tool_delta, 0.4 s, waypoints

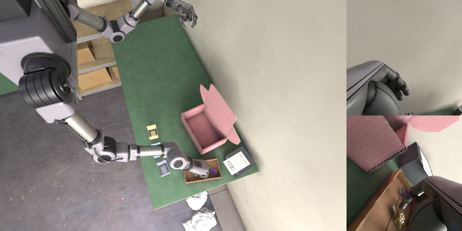R 115 1035 169, 16 92 -35, 98 -10 18, 25, tips 15 19 124, 23 74 126, 5 44 74, -11 40 66, -27 38 60. L 57 666 848, 20 59 -78, -97 0 -25, 31, tips 15 -24 124, 23 -70 125, 5 -70 125, -11 -40 66, -27 -37 59. Base. Camera 1057, -3 90 44, 100 3 0

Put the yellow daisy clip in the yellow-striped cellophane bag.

R500500501500500499492t501506500i500495500m500500499r500500499l500500499 L500500500500500500501t500500500i500499501m500500500r500500498l500500498 B499501500
